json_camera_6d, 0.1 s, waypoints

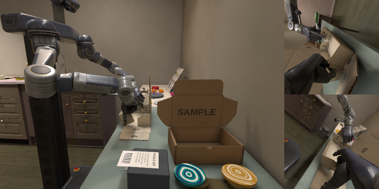R -80 127 847, 1 95 32, 8 -32 95, 71, tips 15 -12 123, 16 106 124, 6 43 74, -10 40 66, -21 39 60. L 6 83 1073, 63 78 8, 12 -20 97, 0, tips 15 -42 125, 16 -54 126, 7 -45 63, -10 -43 56, -22 -41 51. Base. Camera 357, -1 -98 -21
{"right": {"position": [-0.080, 0.127, 0.847], "rotation": [-0.997, -0.018, 0.077, 0.079, -0.317, 0.945], "gripper": 0.071, "thumb": [0.015, -0.012, 0.123], "index": [0.016, 0.106, 0.124], "middle": [0.006, 0.043, 0.074], "ring": [-0.010, 0.040, 0.066], "little": [-0.021, 0.039, 0.060]}, "left": {"position": [0.006, 0.083, 1.073], "rotation": [-0.770, 0.599, 0.221, 0.123, -0.200, 0.972], "gripper": 0.000, "thumb": [0.015, -0.042, 0.125], "index": [0.016, -0.054, 0.126], "middle": [0.007, -0.045, 0.063], "ring": [-0.010, -0.043, 0.056], "little": [-0.022, -0.041, 0.051]}, "base": [0.000, 0.000, 0.000]}

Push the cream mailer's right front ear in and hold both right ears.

{"right": {"position": [-0.064, 0.136, 0.849], "rotation": [-0.997, -0.029, 0.075, 0.080, -0.314, 0.946], "gripper": 0.072, "thumb": [0.015, -0.013, 0.123], "index": [0.016, 0.106, 0.124], "middle": [0.006, 0.043, 0.074], "ring": [-0.010, 0.040, 0.066], "little": [-0.021, 0.039, 0.061]}, "left": {"position": [0.007, 0.090, 1.076], "rotation": [-0.781, 0.582, 0.224, 0.124, -0.208, 0.970], "gripper": 0.000, "thumb": [0.019, -0.058, 0.118], "index": [0.020, -0.036, 0.119], "middle": [0.007, -0.045, 0.063], "ring": [-0.010, -0.044, 0.056], "little": [-0.020, -0.040, 0.053]}, "base": [0.000, 0.000, 0.000]}
